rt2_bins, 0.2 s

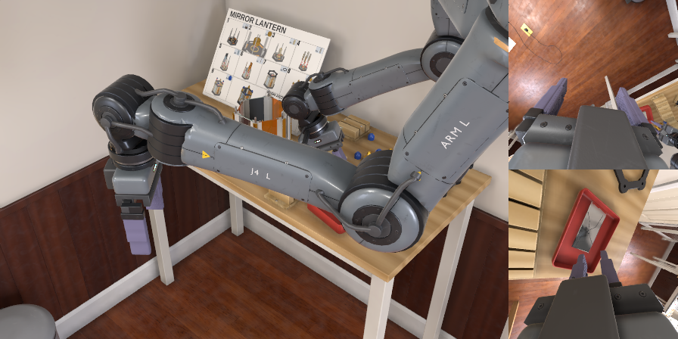R 152 -398 115, -46 9 -88, -86 17 47, 28. L 496 63 344, 0 0 -100, 0 -100 0, 94. Base. Camera 281 712 917, 6 -81 -58, -100 -5 -3

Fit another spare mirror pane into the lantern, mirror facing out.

0 129 105 137 124 113 63 179 128 128 128 128 128 128 0 128 128 128
